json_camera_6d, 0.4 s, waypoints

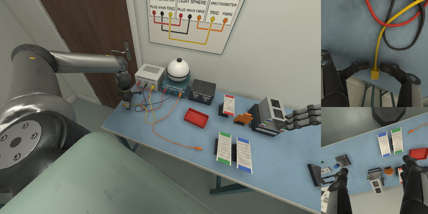R 460 74 334, 0 63 78, -84 -43 34, 126, tips 0 -75 145, 23 74 147, 0 74 147, -23 74 147. L -215 -16 815, -8 58 81, 8 82 -57, 21, tips 0 20 129, 23 -101 130, 0 -18 131, -23 -102 130. Base. Head 33 51. Camera 1478, 0 -63 -78
{"right": {"position": [0.460, 0.074, 0.334], "rotation": [-0.546, 0.653, -0.524, -0.838, -0.425, 0.343], "gripper": 0.126, "thumb": [0.000, -0.075, 0.145], "index": [0.023, 0.074, 0.147], "middle": [0.000, 0.074, 0.147], "ring": [-0.023, 0.074, 0.147]}, "left": {"position": [-0.215, -0.016, 0.815], "rotation": [0.993, -0.024, 0.114, 0.085, 0.817, -0.571], "gripper": 0.021, "thumb": [0.000, 0.020, 0.129], "index": [0.023, -0.101, 0.130], "middle": [0.000, -0.018, 0.131], "ring": [-0.023, -0.102, 0.130]}, "base": [0.000, 0.000, 0.000], "head": [0.577, 0.893]}

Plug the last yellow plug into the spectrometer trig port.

{"right": {"position": [0.460, 0.074, 0.334], "rotation": [-0.546, 0.653, -0.525, -0.838, -0.426, 0.342], "gripper": 0.126, "thumb": [0.000, -0.075, 0.145], "index": [0.023, 0.074, 0.147], "middle": [0.000, 0.074, 0.147], "ring": [-0.023, 0.074, 0.147]}, "left": {"position": [-0.216, -0.017, 0.813], "rotation": [0.993, -0.024, 0.113, 0.084, 0.817, -0.570], "gripper": 0.010, "thumb": [0.000, 0.015, 0.129], "index": [0.023, -0.103, 0.129], "middle": [0.000, -0.012, 0.131], "ring": [-0.023, -0.103, 0.129]}, "base": [0.000, 0.000, 0.000], "head": [0.577, 0.893]}
